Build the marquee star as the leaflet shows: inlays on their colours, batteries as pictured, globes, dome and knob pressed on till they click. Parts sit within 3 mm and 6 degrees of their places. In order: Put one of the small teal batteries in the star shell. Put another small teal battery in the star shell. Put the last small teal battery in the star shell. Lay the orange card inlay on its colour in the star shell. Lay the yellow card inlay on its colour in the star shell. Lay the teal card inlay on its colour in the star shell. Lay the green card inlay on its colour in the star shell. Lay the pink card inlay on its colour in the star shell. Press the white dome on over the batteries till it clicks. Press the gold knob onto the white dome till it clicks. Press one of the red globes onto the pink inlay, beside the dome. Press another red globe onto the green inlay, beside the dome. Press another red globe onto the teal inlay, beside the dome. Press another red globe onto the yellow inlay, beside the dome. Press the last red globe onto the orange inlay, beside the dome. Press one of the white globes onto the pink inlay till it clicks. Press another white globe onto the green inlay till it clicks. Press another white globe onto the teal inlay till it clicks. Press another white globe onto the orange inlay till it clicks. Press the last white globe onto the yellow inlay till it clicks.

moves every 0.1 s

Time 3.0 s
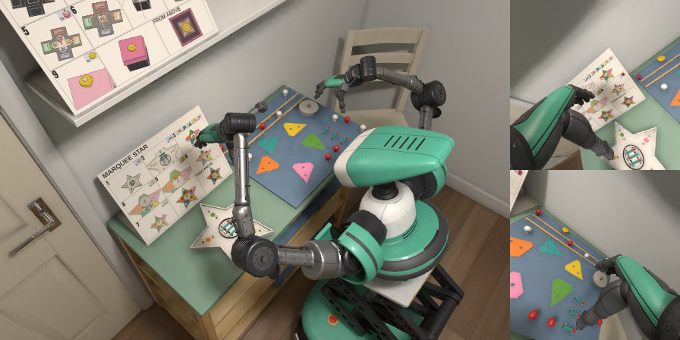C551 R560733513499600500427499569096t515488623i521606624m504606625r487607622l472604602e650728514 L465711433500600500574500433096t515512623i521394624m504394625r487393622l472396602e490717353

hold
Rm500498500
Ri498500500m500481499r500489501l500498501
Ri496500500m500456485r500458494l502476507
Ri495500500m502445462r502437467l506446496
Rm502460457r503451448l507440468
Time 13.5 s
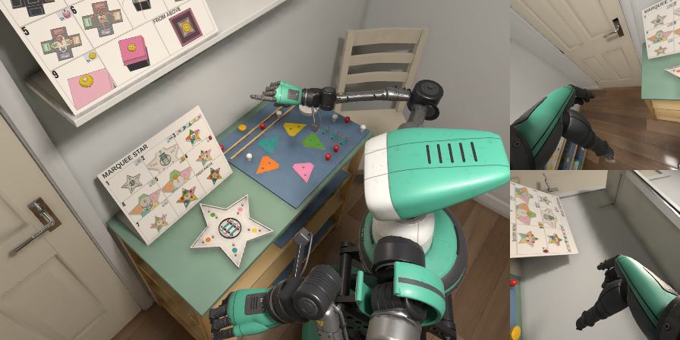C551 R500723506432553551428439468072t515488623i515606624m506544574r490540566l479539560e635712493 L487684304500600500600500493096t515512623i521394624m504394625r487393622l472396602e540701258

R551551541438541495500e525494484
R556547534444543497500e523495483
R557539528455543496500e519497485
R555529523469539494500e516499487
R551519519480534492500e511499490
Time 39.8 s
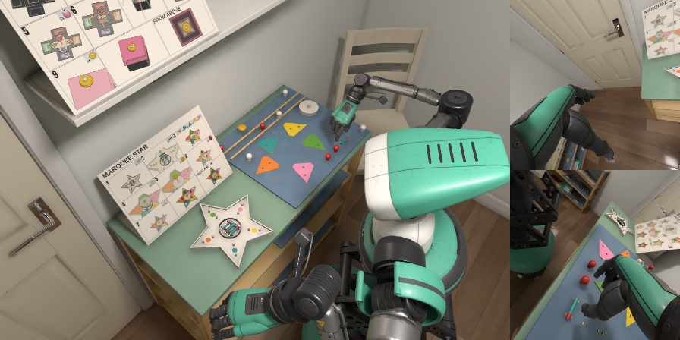C551 R578771509499600500434499425037t515511625i515582625m506544574r490540566l478539560e654710478 L488684304500600500600500493096t515512623i521394624m504394625r487393622l472396602e541701258

R516513515
R508509507
L500500500
hold
hold
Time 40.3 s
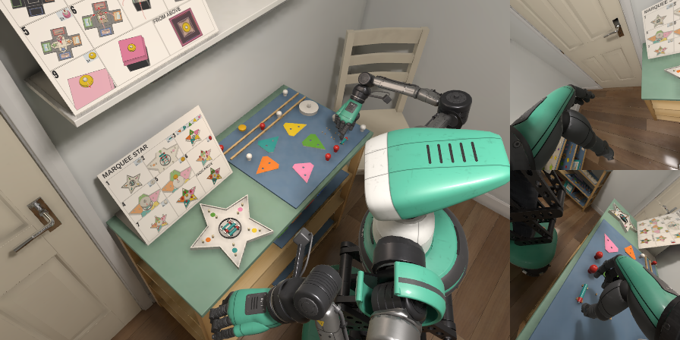C551 R584775515499600500434500425037t515511625i515582625m506544574r490540566l478539560e654710478 L488684304500600500600500493096t515512623i521394624m504394625r487393622l472396602e541701258

R499506500500501499500
R499512500500502499500
R499518500
R500520500
R500517500
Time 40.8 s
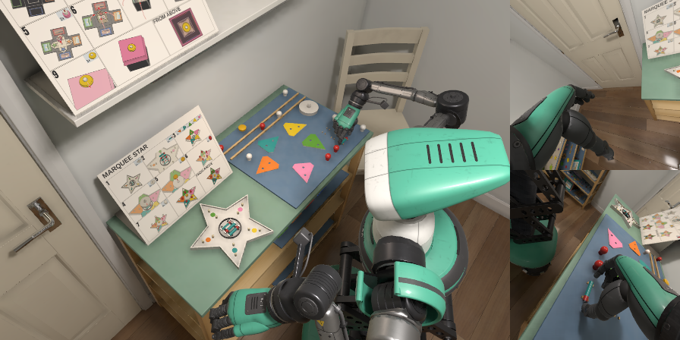C551 R584782515501600500433500426037t515511625i515582625m506544574r490540566l478539560e653711479 L488684304500600500600500493096t515512623i521394624m504394625r487393622l472396602e540701258

R500512500
R500506500
hold
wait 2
R500500500t500505500i500495500
R500499500
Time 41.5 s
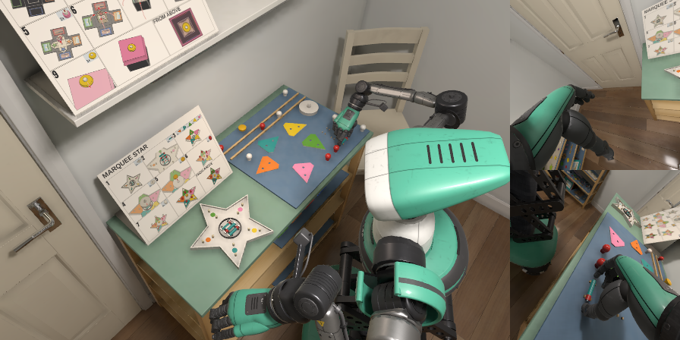C551 R584784515500600500433500426036t515512625i515581625m506544574r490540566l478539560e652711480 L488684304500600500600500493096t515512623i521394624m504394625r487393622l472396602e541701258

Ri500495500
Rt500504500i500495500
Rt500504500i500495500
Rt500504500i500495500
Rt500501500i500499500
Rt500505499i500495499m500500499r500501499l501500499
R500499500t500507499i500493499m500500497r500500497l501500497
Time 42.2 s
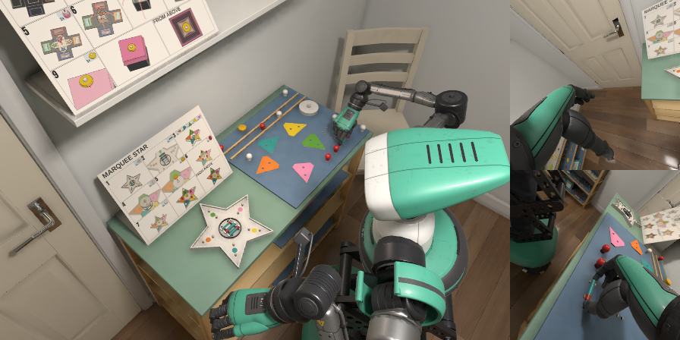C551 R584784515500600500433500426026t515517625i515574625m506544574r490540566l478539560e652711480 L488684304500600500600500493096t515512623i521394624m504394625r487393622l472396602e540701258

R500493500t500508499i500492499
R500486499i501492499m500500497r500500497l501500497
R497478497m500500497r500500497l501500497
R493473494m500500497r500500497
R483478486
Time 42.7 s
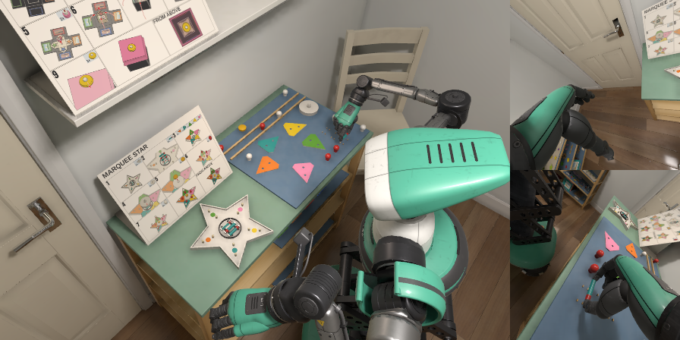C551 R583777514500600500433500426026t515518624i515573625m506544569r490540561l479539555e653710478 L488684304500600500600500493096t515512623i521394624m504394625r487393622l472396602e540701258

R473488477m500500497r500501498l500501498
R465496470
R460499467
R458500465m500501498r499501499l500501499
R458500464
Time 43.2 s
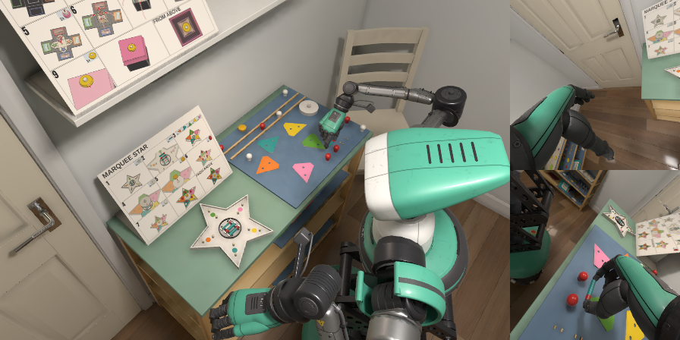C551 R563773498501600500433501426026t515518624i515573625m506544566r490541559l479540553e649709482 L488684304500600500600500493096t515512623i521394624m504394625r487393622l472396602e540701258

R458500463
R458500464r500501499e476506519
R457500464e471508521
R457499465
R458499464
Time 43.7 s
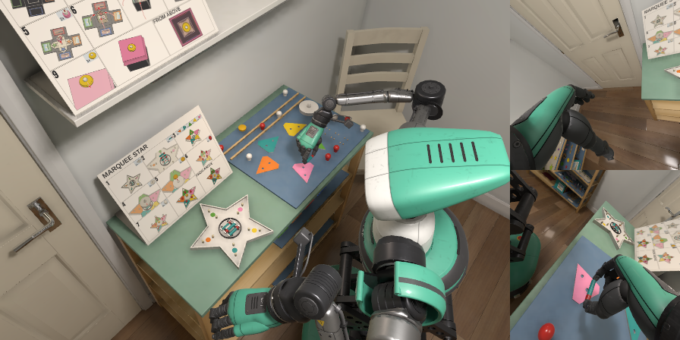C551 R540773479501600500433501426026t515518624i515573625m506545565r490542557l478541552e636711493 L488684304500600500600500493096t515512623i521394624m504394625r487393622l472396602e541701258

R458500464
R457500464500499501500
R457500465
R457500465
R457499465
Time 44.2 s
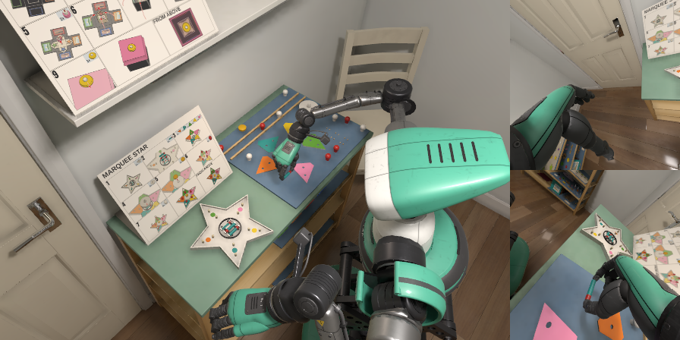C551 R518773460501600500434501425026t515518624i515573625m506545564r490542557l479541552e611717502 L488684304500600500600500493096t515512623i521394624m504394625r487393622l472396602e541701258

R458500464
R457500465
R457500465
R457499465e446507490
R457500465500500500500e446503486
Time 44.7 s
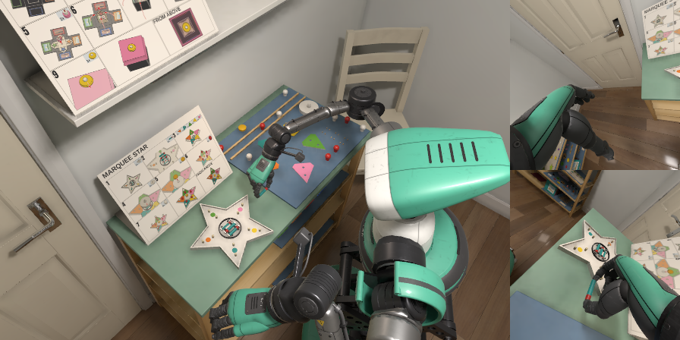C551 R497773443501600500434501425026t515518624i515573625m506545564r490542557l479541552e582724500 L488684304500600500600500493096t515512623i521394624m504394625r487393622l472396602e541701258

R457500465
R457500465
R457500466
R459503468
R464506471
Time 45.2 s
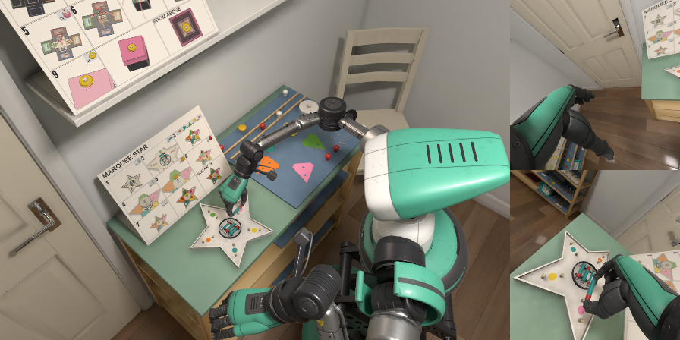C551 R472773422502600500434501425026t515518624i515573625m506545564r490542557l479541552e556726488 L488684304500600500600500493096t515512623i521394624m504394625r487393622l472396602e540701258

R474510480
R484512488
R492509496
hold
R500500501500500501500
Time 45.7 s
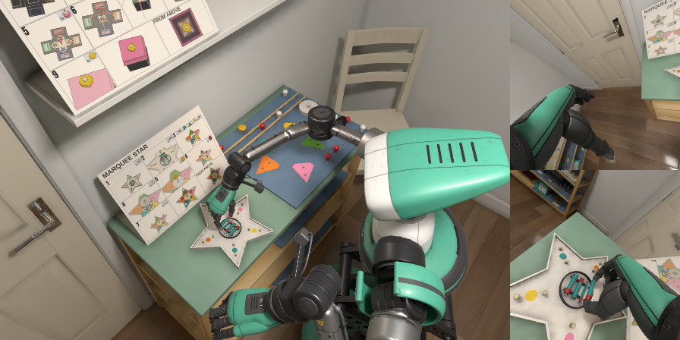C551 R464777416501600500434501425026t515518624i515573625m506545564r490542557l479541552e548728481 L487684304500600500600500493096t515512623i521394624m504394625r487393622l472396602e540701258

hold
R500501500
R501506500500501501500
R502510500499502502500
R502509500e503501503
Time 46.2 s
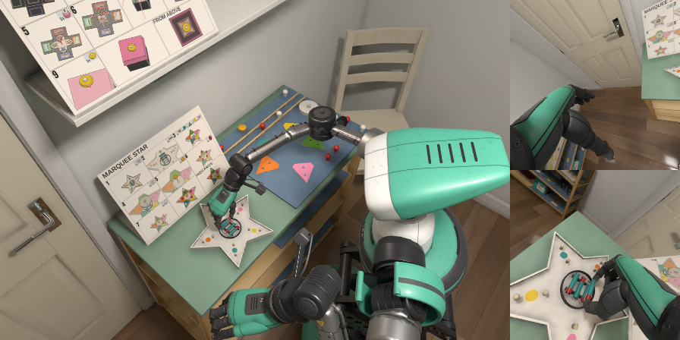C551 R464780416499600499433499426026t515518624i515573625m506545564r490542557l479541552e549730482 L487684304500600500600500493096t515512623i521394624m504394625r487393622l472396602e540701258

R501507500
R500504500
R500503500
hold
hold
R500500500t501506499i500495499
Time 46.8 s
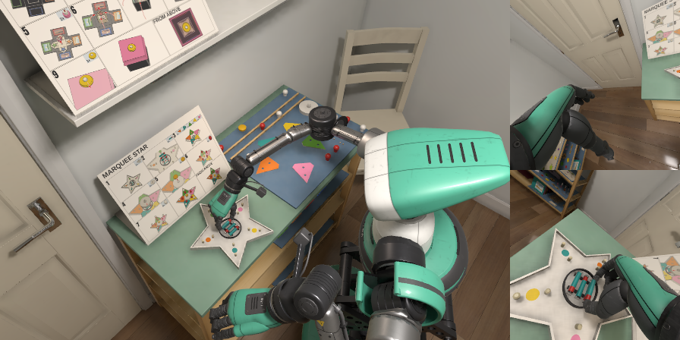C551 R465782416499600499433499426026t515518624i515573625m506545564r490542557l479541552e550730482 L488684304500600500600500493096t515512623i521394624m504394625r487393622l472396602e540701258

Rt500502500i500498500
Rt500499500i500501500
Rt500499500i500501500
Rt500498500i500502500
Rt500497500i500502500
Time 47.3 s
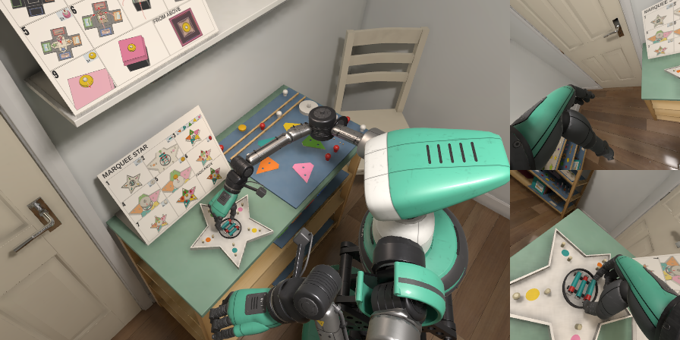C551 R465782416499600499433499426029t515516624i515575625m506545564r490542557l479541552e550730482 L488684304500600500600500493096t515512623i521394624m504394625r487393622l472396602e540701258

Rt500494500i500507500m500500502r500500501l500500501
Rt500494500m500499505r500498503l500500503
Rt500497500m500499507r500499506l500499503
Rr500499505l500500503
Rt500501500m500500504r500500504l500500502
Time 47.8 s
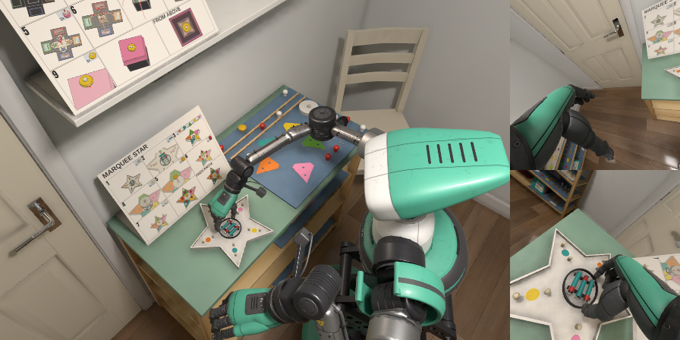C551 R465782416499600499433499426037t515510624i515582625m506544571r490540563l478540556e550730482 L488684304500600500600500493096t515512623i521394624m504394625r487393622l472396602e540701258

Rm500500503
Rr500500502l500500502
hold
R500499500
R500496500l501499501
R500492500
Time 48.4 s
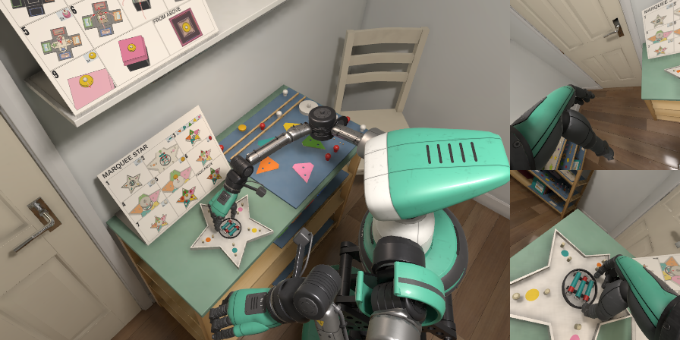C551 R464782416499600499433499426036t515511624i515582625m506544574r490540566l478540558e549730482 L487684304500600500600500493096t515512623i521394624m504394625r487393622l472396602e540701258

R500487500
R501481500l500499501
R501476500
R500474500
R500478500
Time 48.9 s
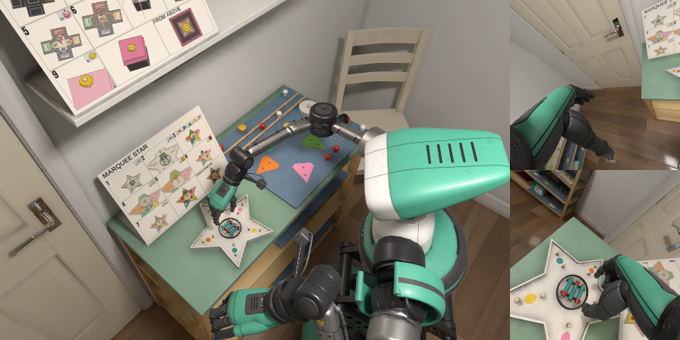C551 R464770416499600499432498426036t515511624i515582625m506544574r490540566l478539560e549726482 L488684304500600500600500493096t515512623i521394624m504394625r487393622l472396602e540701258

R500484500
R500491500
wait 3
Ri500501500
Rt500495501i500507501
Rt500486500i500515500
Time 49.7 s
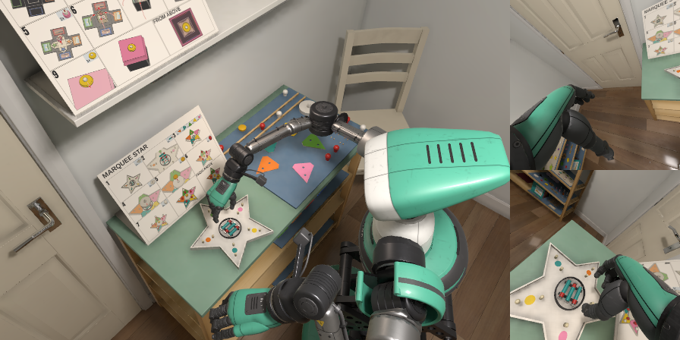C551 R465767416499600499433499426037t515511625i515583626m506544574r490540566l478539560e549724482 L488684304500600500600500493096t515512623i521394624m504394625r487393622l472396602e540701258

Rt500480499i500519498
Rt501482498i501516498
hold
Ri500503499
Rt500499500
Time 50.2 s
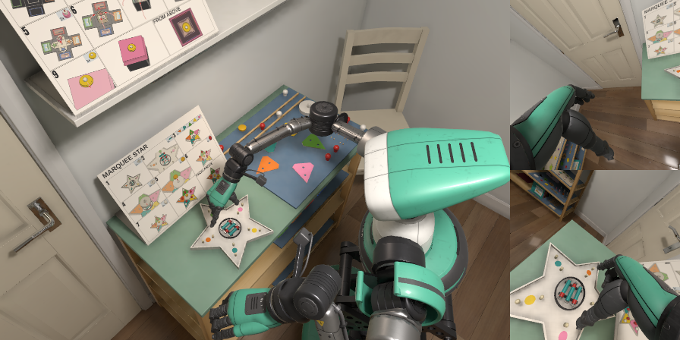C551 R465767416499600499433499426071t515488623i516605624m506544574r490540566l478539560e549724482 L488684304500600500600500493096t515512623i521394624m504394625r487393622l472396602e540701258

hold
R501498501t500505501i500495501
R501493502500501500500t500511502i500490501
R504492508500503500500t500514501i500489500
R510495516500507500500t500511500e514493513
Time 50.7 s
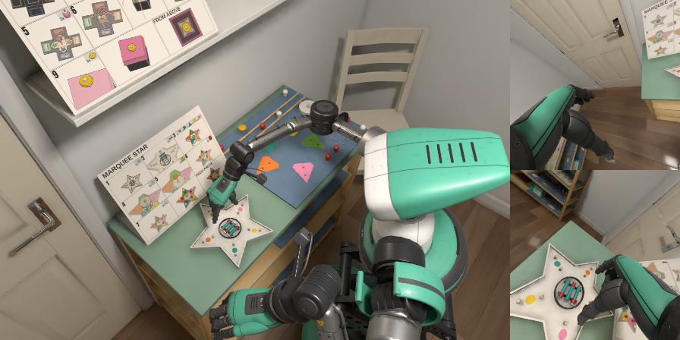C551 R465765416499600499432499427059t515494625i515594627m506544574r490540566l478539560e550724483 L487684304500600500600500493096t515512623i521394624m504394625r487393622l472396602e540701258

R516498527500512500500i500496496e525493521
R522499538500517499500t500503497i500497495e534494525
R526500545500520499500t500502497e542496527
R528500547500521499500t500504498i500499500e544495524
R528500547500521498500t500506501i500495501m500500498r500500498l501501498
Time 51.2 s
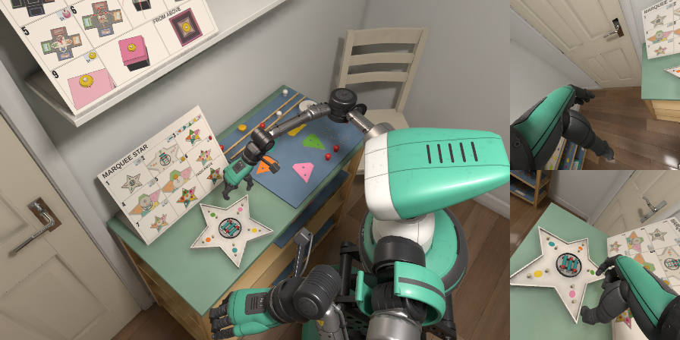C551 R477765437499600499412499452044t516506622i515587621m506544574r490540566l478539560e569721496 L488684304500600500600500493096t515512623i521394624m504394625r487393622l472396602e540701258

R528499547500521498500t499501497i500500499m500500501r500500501l501500500
R528500548501521498500t500500501i500498499m500499500r500500501
R527500548501521498500t500503501i500496499m500500497r500501498l500500498
R527501547501521498500t499499498i500502499m500501500r500501500l500501500
R527503547500521498500t498498497m500500501r500500501l500500501
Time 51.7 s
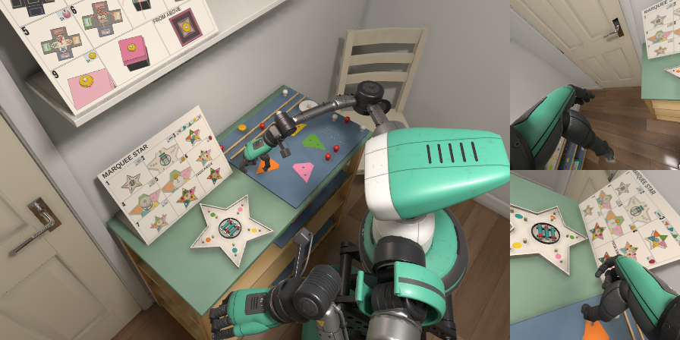C551 R492765463501600499401501490038t515510622i515582621m506544572r490541564l479539558e593719502 L488684304500600500600500493096t515512623i521394624m504394625r487393622l472396602e541701258

R527510545500520498500
R525520542501518499500t500498499m500500501
R519524534501515499500
R513521523501510499500
R507513513501505499500
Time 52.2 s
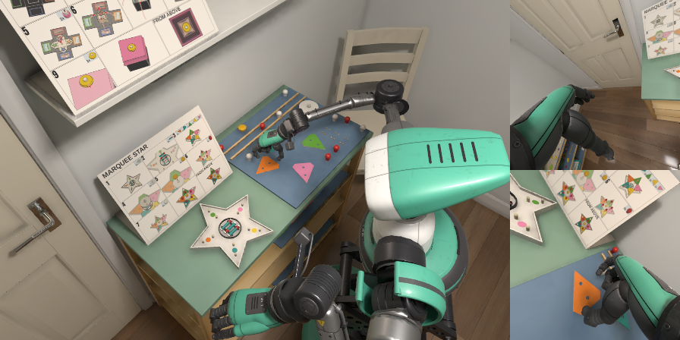C551 R504774482502600499402502520044t515507620i515587620m506544574r490540566l479539560e608718502 L488684304500600500600500493096t515512623i521394624m504394625r487393622l472396602e541701258

hold
R501501500500501500500
hold
R500500500
R500503501
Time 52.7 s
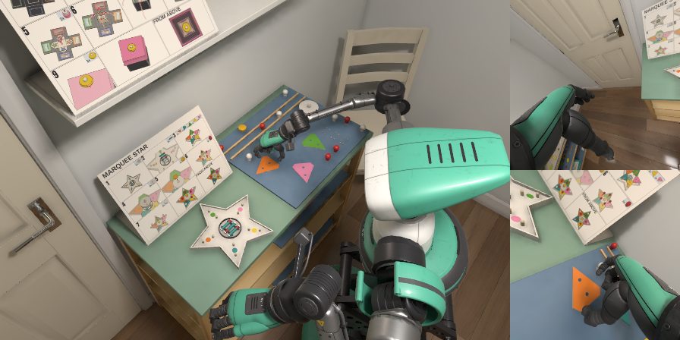C551 R504775483502600499402502522044t515507620i515587620m506544574r490540566l479539560e609718502 L488684304500600500600500493096t515512623i521394624m504394625r487393622l472396602e541701258

R500509501500501500500
R500516501
R500520500
R500520500
R500516500
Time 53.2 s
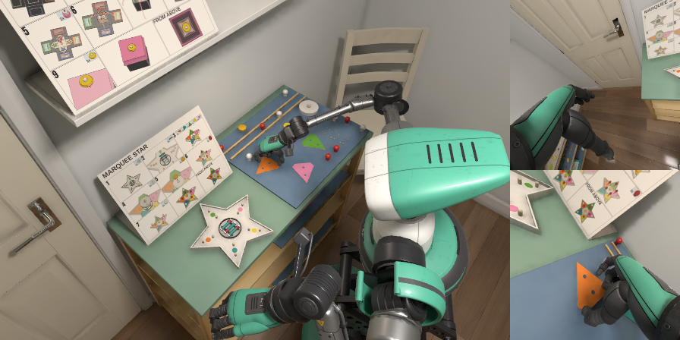C551 R504784484502600499403503523044t515507620i515587620m506544574r490540566l479539560e608719502 L488684304500600500600500493096t515512623i521394624m504394625r487393622l472396602e541701258

R501510500
hold
Rt501501500i500500501
hold
hold
Rt500505494i500499500
